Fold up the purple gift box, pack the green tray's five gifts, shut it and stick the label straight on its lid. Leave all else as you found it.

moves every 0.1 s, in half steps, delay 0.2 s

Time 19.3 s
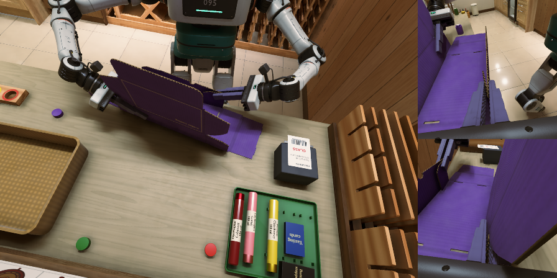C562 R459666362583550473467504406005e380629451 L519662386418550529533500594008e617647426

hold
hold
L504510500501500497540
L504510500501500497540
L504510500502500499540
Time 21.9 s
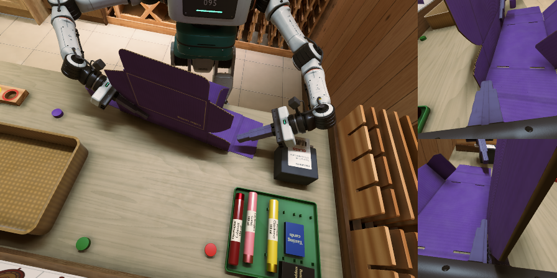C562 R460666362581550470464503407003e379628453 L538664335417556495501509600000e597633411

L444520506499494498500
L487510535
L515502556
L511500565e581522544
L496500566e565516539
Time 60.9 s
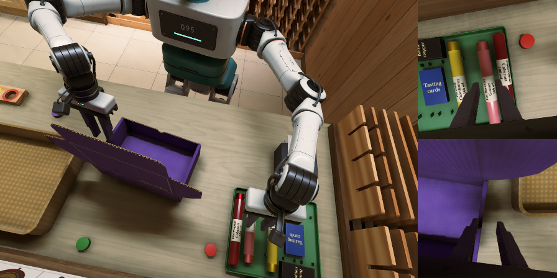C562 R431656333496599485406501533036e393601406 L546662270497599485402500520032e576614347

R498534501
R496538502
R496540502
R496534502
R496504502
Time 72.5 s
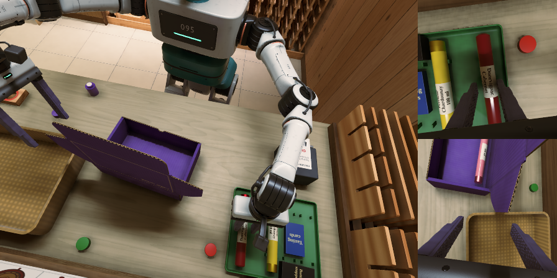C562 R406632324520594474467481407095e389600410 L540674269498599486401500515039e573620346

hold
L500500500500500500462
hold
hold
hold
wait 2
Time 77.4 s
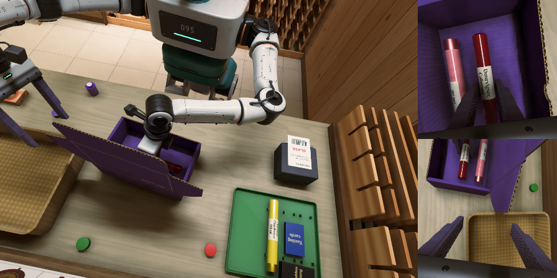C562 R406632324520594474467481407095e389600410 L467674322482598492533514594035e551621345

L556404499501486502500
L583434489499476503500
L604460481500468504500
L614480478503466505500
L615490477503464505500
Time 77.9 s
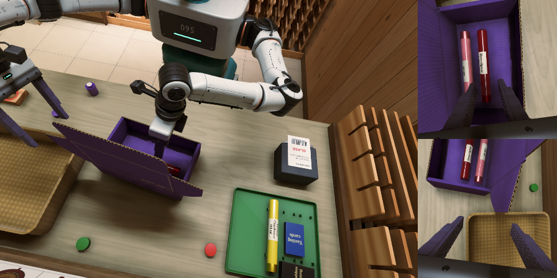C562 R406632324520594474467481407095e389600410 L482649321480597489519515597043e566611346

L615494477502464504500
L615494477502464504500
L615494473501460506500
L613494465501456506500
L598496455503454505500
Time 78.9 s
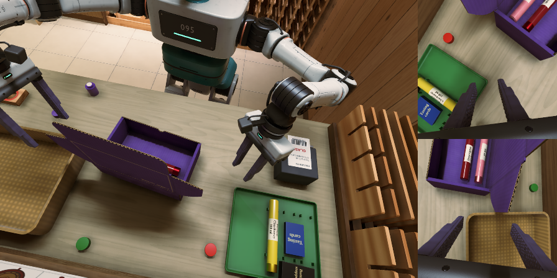C562 R407632324520594474467481407095e389600410 L538645300482595476441510580043e602615359

L541502429501450506500
L543502428501450506500
L544508426498450505500
L546520427498450505500
L549546432498460505500
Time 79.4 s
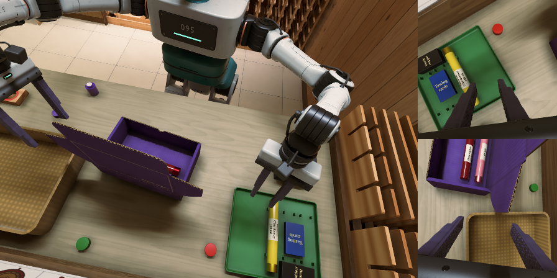C562 R406632324520594474467481407095e389600410 L550646281489595471410503544043e597614356

L547566440497474504500
L537564459498486501500
L520544478
L507522492
hold
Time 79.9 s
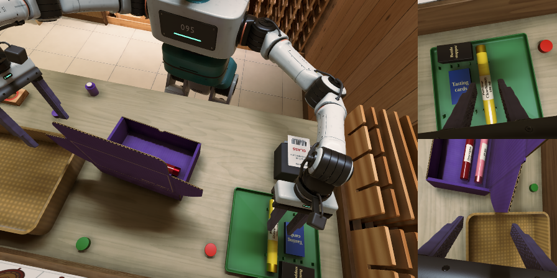C562 R407632324520594474467481407095e389600410 L562660266494595468402500518043e594618354

hold
hold
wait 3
L498498501
hold
hold
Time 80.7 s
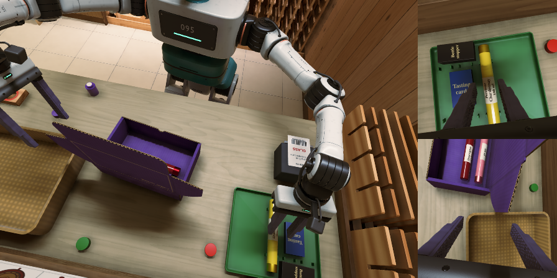C562 R406632324520594474467481407095e389600410 L562661266494594468402500518043e594618354

hold
L500520500
L500542500
L501550502500498500500
L500546500
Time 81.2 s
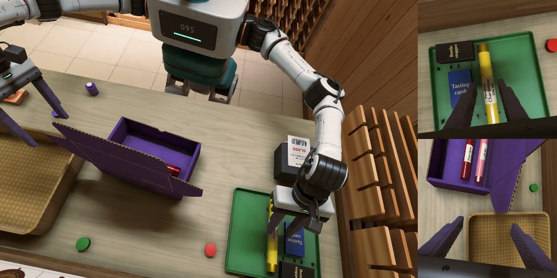C562 R406632324520594474467481407095e389600410 L562665266494594468402500518043e595620354

L500534500
L500522500
L500510500
hold
hold
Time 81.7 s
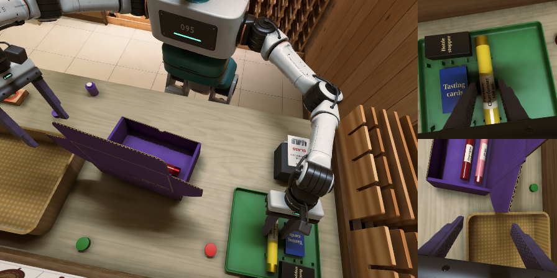C562 R406632324520594474467481407095e389600410 L562674266494594468402500518043e596624355

L500500500500500500460
L500500500500500500460
L500500500500500500460
L500500500500500500461
hold
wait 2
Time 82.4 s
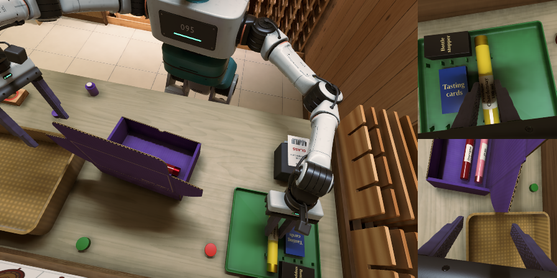C562 R406632324520594474467481407095e389600410 L562674266494594468402500518028e596624355

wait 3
L492446507
L484394516500502500500
L470376533500514500500
L461398549501528502500
L454432562501540502500
L450462575503550501500
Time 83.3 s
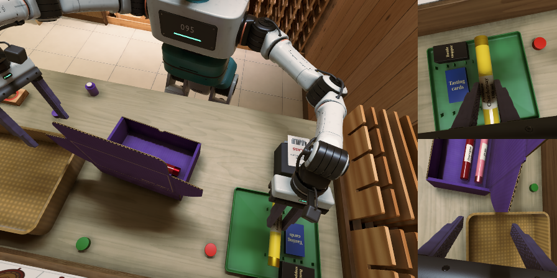C562 R406632324520594474467481407095e389600410 L556651272491594468404500528028e596616355

L449482581503554501500
L449492578504556503500
L451498577505556502500
L448500579505556502500e511500508
L441500580504556503500
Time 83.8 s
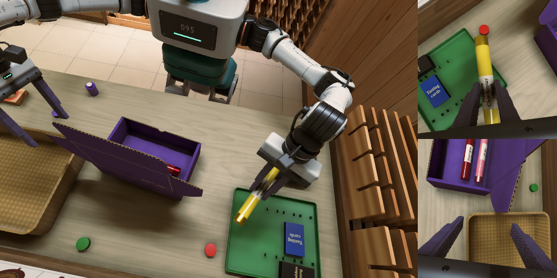C562 R407632324520594474467481407095e389600410 L543645293476595478429498570028e602616359

L432500576504556503500
L418502570503556501500
L401502566503554501500
L389502556503548501500
L381504545504542503500
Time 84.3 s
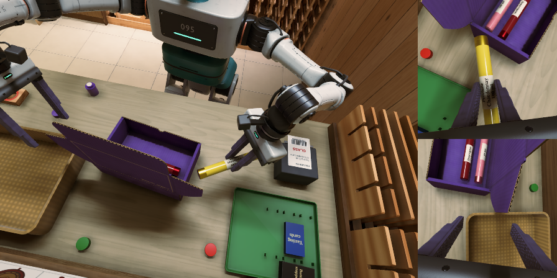C562 R406632324520594474467481407095e389600410 L522645313469595495473496596028e597616356

L377504538504540503500
L377504538501538502500
L377504538499538503500
L381510536501538502500
L393534534501534502500
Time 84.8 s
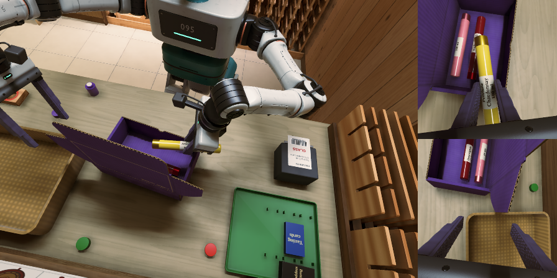C562 R406632324520594474467481407095e389600410 L489647325469595510512494599028e571616346

L410562531499528503500
L448594522499516503500
L484610513501506502500e509552500
L501586506
L503550501
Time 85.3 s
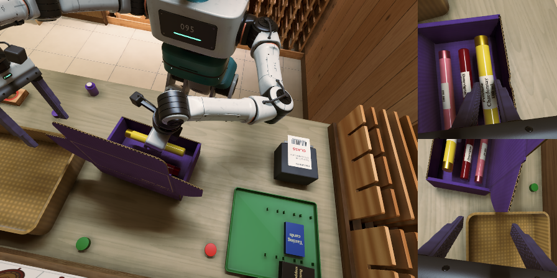C562 R406632324520594474467481407095e389600410 L470666332472594517533493594028e557624345

L502524499
L502516499500500500510
L502508499500500500507
hold
hold
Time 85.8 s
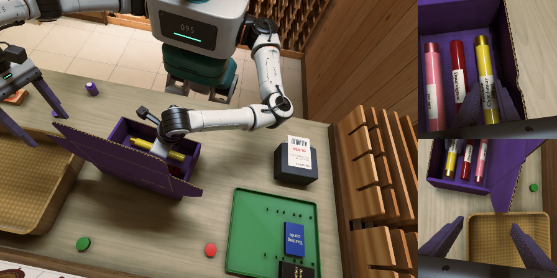C562 R406632324520594474467481407095e389600410 L470674332471594517533493594028e559627345

L500500500
hold
hold
hold
hold
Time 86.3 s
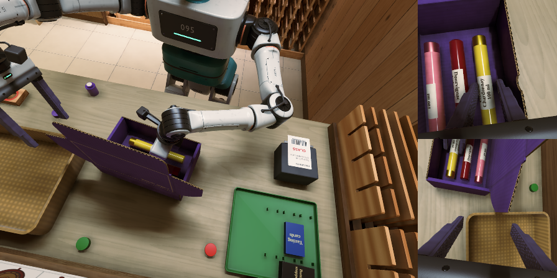C562 R406632324520594474467481407095e389600410 L470674332471594517533493594035e559628345

hold
hold
L504450495
L510400490500498500536
L530388484500492500500
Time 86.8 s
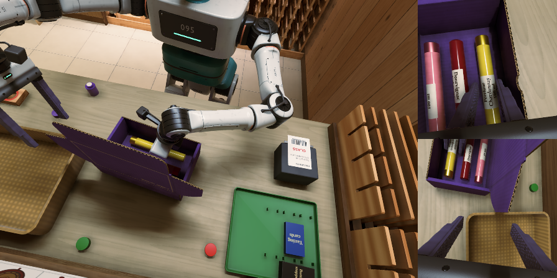C562 R406632324520594474467481407095e389600410 L471670332471594517533493594035e558626345

L552406478500484500500
L582434471499474498500
L602462469499468498500
L611482466499464498500
L615490464499464498500
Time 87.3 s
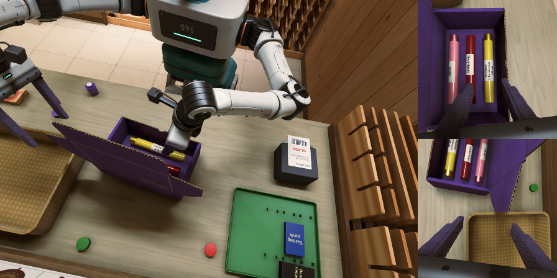C562 R406632324520594474467481407095e389600410 L488648325469594511515494599071e571616346

L615494464499464498500
L615494464499462498500
L613494461499460498500
L612496454499458498500
L604498445499454498500
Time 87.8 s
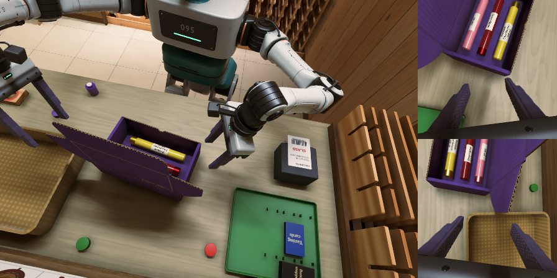C562 R406632324520594474467481407095e389600410 L519646315468595498479495598071e595617355

L597500435499450498500
L586502428498448496500
L578502425496448497500
L572504424496450497500
L571504422496450497500e497488499
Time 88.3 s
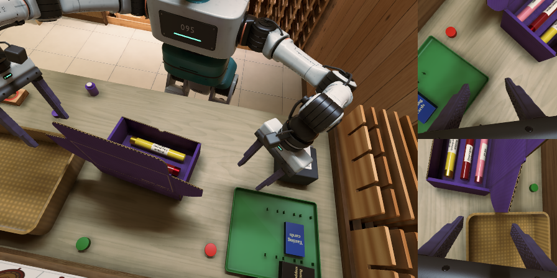C562 R406632324520594474467481407095e389600410 L545646297473595482436497577071e604617361

L568504421496448497500
L568504421496448497500
L570512420496448497500
L573522421496450497500
L570546427496462497500
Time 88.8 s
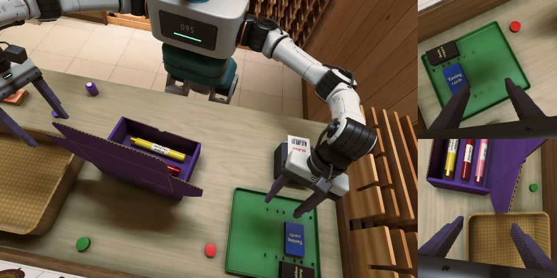C562 R406632324520594474467481407095e389600410 L564647276486595471408498538071e601615358

L559568442496476497500
L541566462499488498500
L522546479
L507522492497500499500
hold
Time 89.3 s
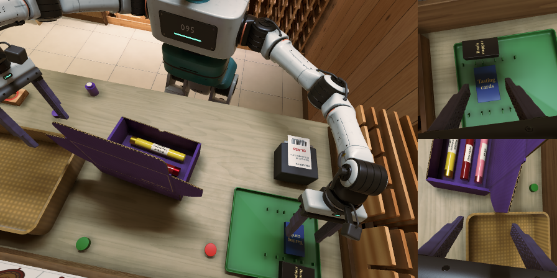C562 R406632324520594474467481407095e389600410 L578661262494595469402499518071e596618355

hold
hold
L500522500
L500542500500498500500
L500550500
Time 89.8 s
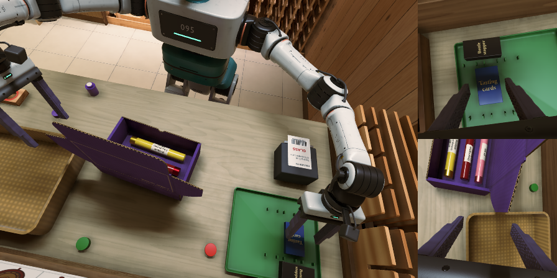C562 R406632324520594474467481407095e389600410 L578664262494594467402500518071e597619356

L500548500
L500536500
L500522500
hold
L500502500
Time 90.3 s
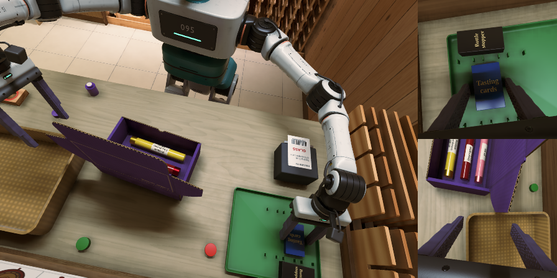C562 R407632324520594474467481407095e389600410 L579674262494594467401500517071e599623356

L500500500500500500460
L500500500500500500460
L500500500500500500460
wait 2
L500500500500500500460
L500500500500500500490
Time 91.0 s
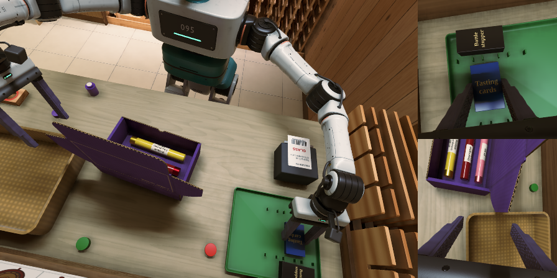C562 R406632324520594474467481407095e389600410 L578675262494594467402500517055e599624357

L500500500500500500490
L500500500500500500490
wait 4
L491448505
L482398512
L470382528
L457398542502502499500
L440428561502504499500
L424456578500506500500
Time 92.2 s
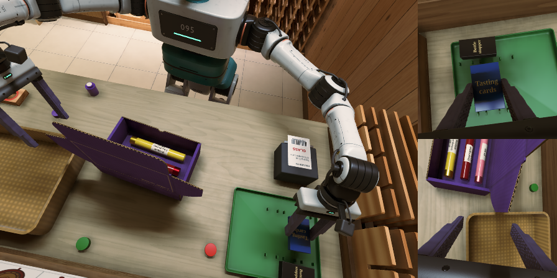C562 R406632324520594474467481407095e389600410 L573655267494594467402500517055e598616357

L419480590500506500500
L416492592503506501500
L414498593504506503500
L414498593504506503500e501492502
L411498588503506501500
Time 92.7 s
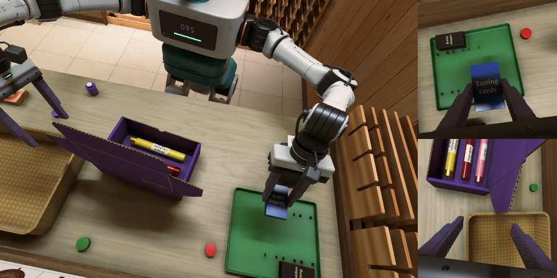C562 R407632324520594474467481407095e389600410 L555646286494594466402501522055e603616360

L404498583503506501500
L396500573503506501500
L390500561
L384502546503504501500e423482460
L380502534501504502500e417468466
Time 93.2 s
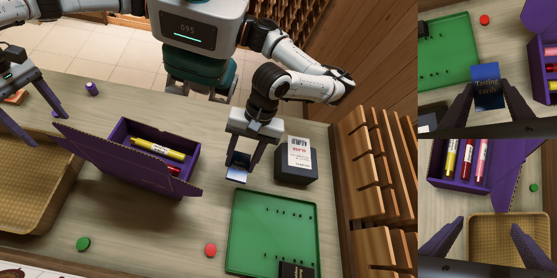C562 R407632324520594474467481407095e390600410 L527645311492594468404501527055e595613355

L379502530501504502500e411466471
L378502528
L378502526498504501500
L379502525498504501500
L379502525499504503500
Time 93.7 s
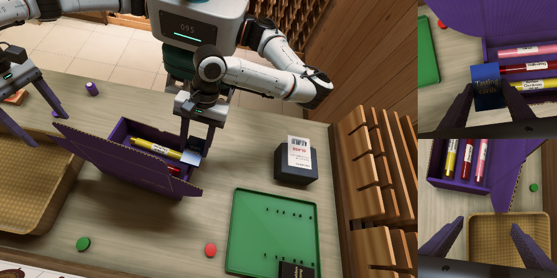C562 R406632324520594474467481407095e389600410 L494646320491595469404500529055e568606347

L379504525499504503500
L382516522
L391534517498502501500
L422568504
L458594491499502503500
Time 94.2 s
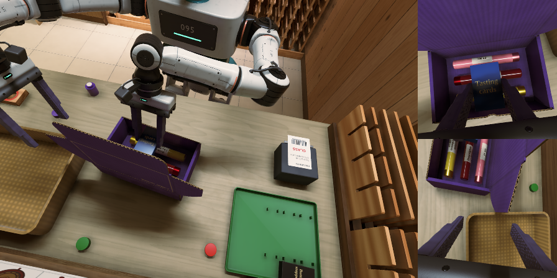C562 R406632324520594474467481407095e389600410 L462649327490595469405501532055e538605349

L486580487
L497550495
L502526499
L502516499500500500510
L502508499500500500508
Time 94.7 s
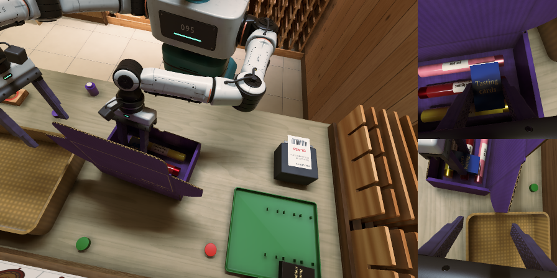C562 R407632324520594474467481407095e389600410 L453666326489594469406500533055e535613348

hold
hold
hold
hold
hold
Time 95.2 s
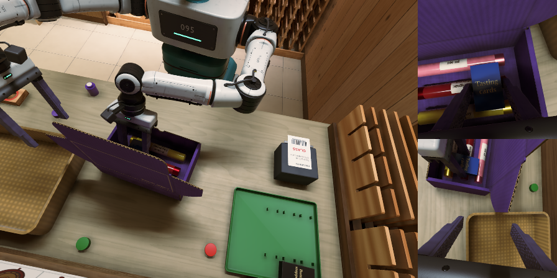C562 R406632324520594474467481407095e389600410 L453668326489594469406500533063e535614348

hold
L510450506
L527402508500500500537
L557402500497500499500
L588432490496498500500
L608462481496498502500
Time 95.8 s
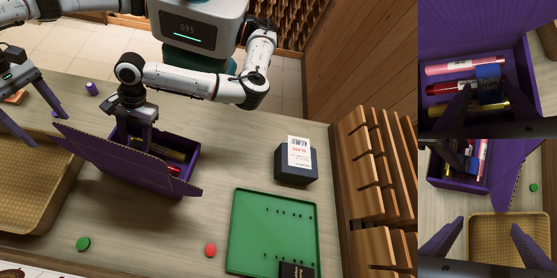C562 R406632324520594474467481407095e389600410 L456657327489594469406500533063e537609348

L617484476496498500500
L621494475496498500500
L621498475494498501500
L622498474494498501500
L622498474496496500500
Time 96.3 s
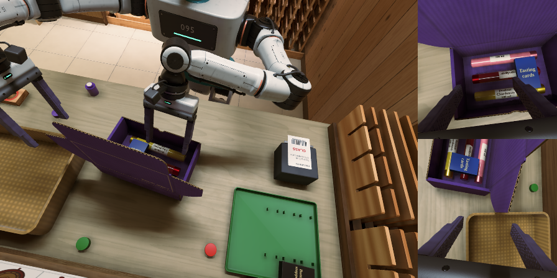C562 R406632324520594474467481407095e389600410 L488646321487592463405500532100e571607347

L622500474496496500500
L621498470496498500500
L615496460493498499500
L607498446491496500500e576512552
L596500426492496502500
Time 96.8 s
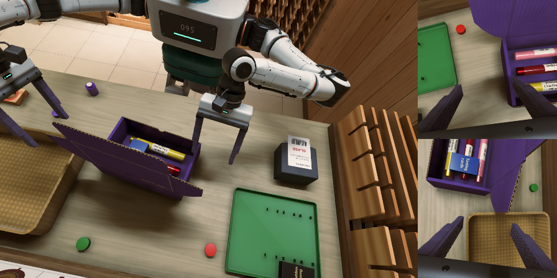C562 R407632324520594474467481407095e389600410 L521645313486589457405500530100e601613358

L585498410492496502500
L573500400489496501500
L565500394489496501500
L563500390489496501500
L561498391488496502500
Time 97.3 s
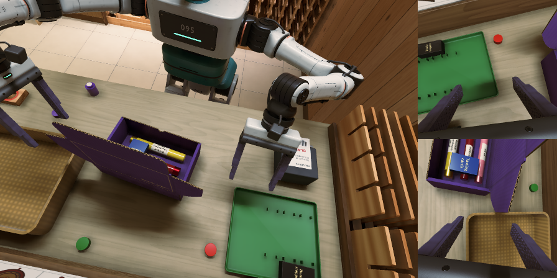C562 R406632324520594474467481407095e389600410 L545645290486585449404500527100e610616365

L561498391488496502500
L561500391488496502500
L561506391488496502500
L560516394488496502500
L554542408490496503500
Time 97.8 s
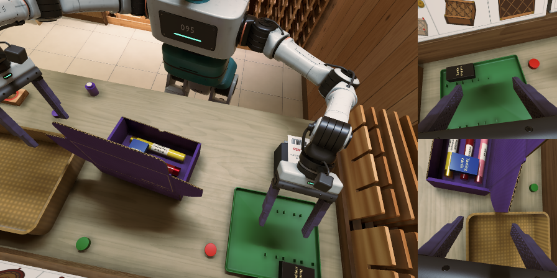C562 R406632324520594474467481407095e389600410 L562645260486580442403500524100e604618361

L547566428494498501500
L534564454
L516544475
L504522491
hold
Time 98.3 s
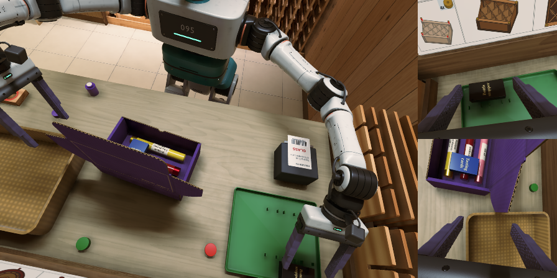C562 R406632324520594474467481407095e389600410 L575658241486577438403500522100e597622356

L499500498
hold
hold
L498520501
L498540501e508510507
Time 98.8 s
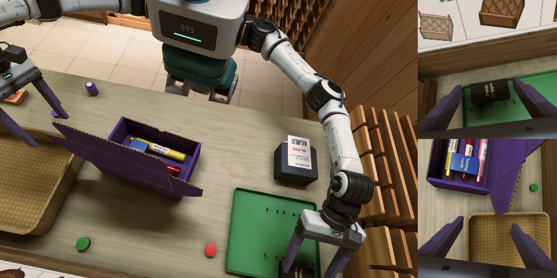C562 R406632324520594474467481407095e389600410 L575660241486577437402500522100e597622356

L502552499
L500546500
L500536500
L500522500
hold
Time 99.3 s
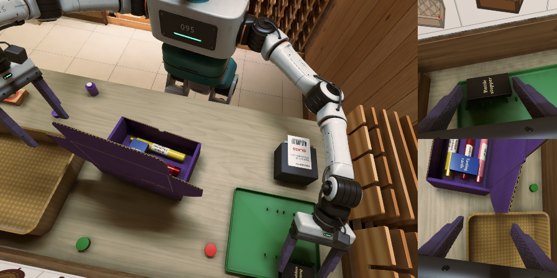C562 R406632324520594474467481407095e389600410 L575670241486577437402500522100e598626357

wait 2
L500500500500500500460
L500500500500500500460
L500500500500500500460
hold
L500500500500500500460
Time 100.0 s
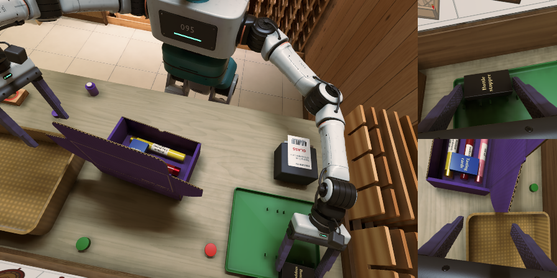C562 R406632324520594474467481407095e389600410 L575672241486576437402500522100e599627357

L500500500500500500490
L500500500500500500490
L500500500500500500490
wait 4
L494450506
L485402515
L478386530500506500500
L467400543500514500500
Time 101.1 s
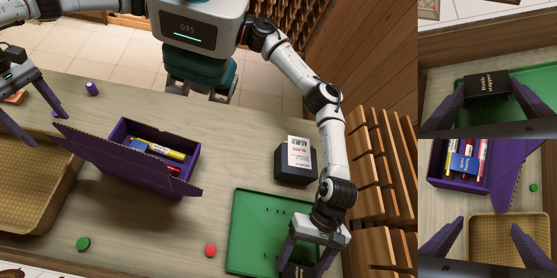C562 R407632324520594474467481407095e389600410 L574665241486576437402500522089e599623357

L454428566500526500500
L442456589500538500500
L435480602501544502500
L434496607501548502500
L433502610503550501500
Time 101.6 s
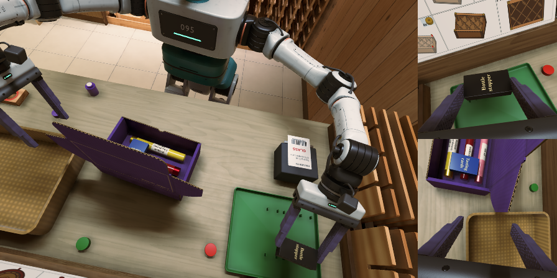C562 R406632324520594474467481407095e389600410 L562645259473576441410501543089e610619365

L434504612503550501500
L434502612503548501500
L433502610503548501500
L429502608503550501500
L424502602503552501500e501498506
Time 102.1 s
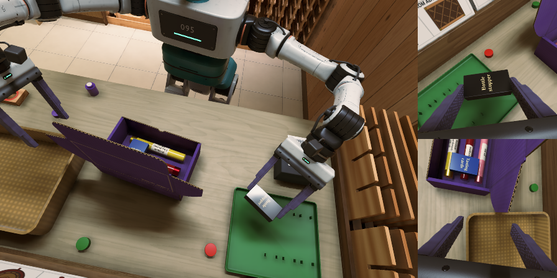C562 R407632324520594474467481407095e389600410 L545645289450576459437501578089e619621375

L410502586501552502500e484498484
Re502500499 L396502569501552502500e465500458
L387504548503550501500
L385500531500548500500
L382500522500546500500
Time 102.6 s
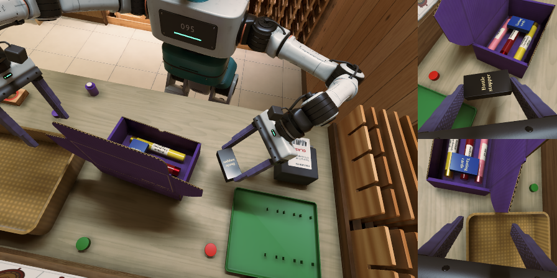C562 R406632324520594474467481407095e389600410 L521645312437576487480500598089e612621367

L382504517501544502500
L385512515499544503500
L394528511498540501500
L424562499498526501500
L457588489498512501500
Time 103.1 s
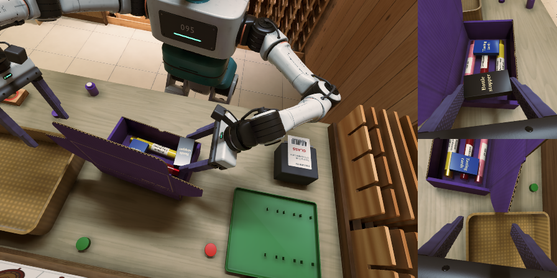C562 R406632324520594474467481407095e389600410 L489647318437576516524499597089e584622349

L485574490498504501500e490528499
L497546495e504512503
L501524497
L502516499500500500510
L502506499500500500508
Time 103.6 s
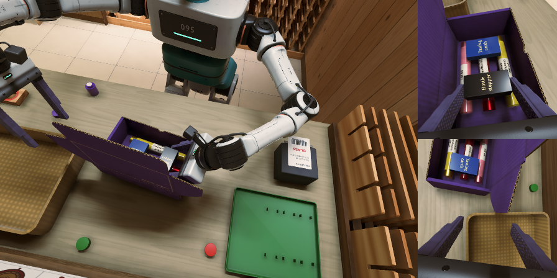C562 R406632324520594474467481407095e389600410 L480664316439576521533500594089e579628348

hold
hold
hold
hold
hold
